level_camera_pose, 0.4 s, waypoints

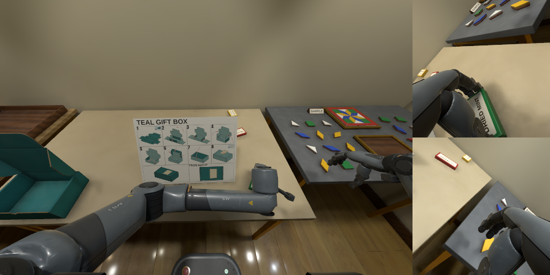R 519 466 275, 1 100 -1, -9 1 100, 78, tips 17 -1 124, 28 93 125, 6 93 125, -17 94 121. L 238 576 291, -1 100 0, -47 0 -88, 88, tips 17 4 124, 29 -101 125, 6 -99 125, -17 -99 121. Base. Head 0 45. Camera 1379, 0 71 71, 100 0 0
R630617319501600499491501600078t500500500i500500500m500500500r500500500 L559644323499600500453500412088t500500500i500500500m500500500r500500500 B500500500 E500500

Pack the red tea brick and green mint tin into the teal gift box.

R630616319501600499491501600078 L559633323499600500453500412073t501488502i500506502m500505500r500502500
